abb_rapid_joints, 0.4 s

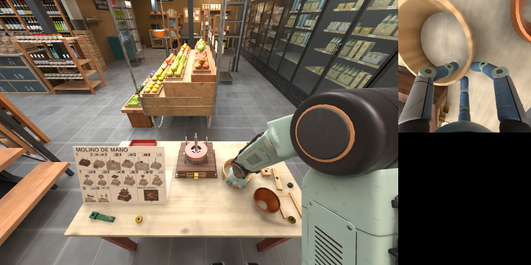R joints -6 20 127 -35 13 -120, 410 21 64, 23 -9 -97, -91 33 -24, 28, tips 0 -22 147, 19 11 146, -19 10 146. Torso joints 222. Base. Head 0 41. Camera 59 210 717, 75 0 -66, 0 -100 0
MoveAbsJ [-6.3,20.1,126.8,-34.9,12.9,-120.3], vmax, fine, tool0;
g_MoveTo 27.8;
Set_thumb [0.0,-22.0,146.6];
Set_index [19.1,11.1,146.4];
Set_middle [-19.0,10.5,146.3];
Set_torso [221.6];
Set_base [0.0,0.0,0.0];
Set_head [-0.1,41.4];

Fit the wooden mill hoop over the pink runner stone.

g_MoveTo 0.0;
Set_thumb [0.0,-1.3,142.7];
Set_index [13.1,8.1,146.4];
Set_middle [-13.0,7.5,146.3];
Set_base [0.1,0.2,0.0];
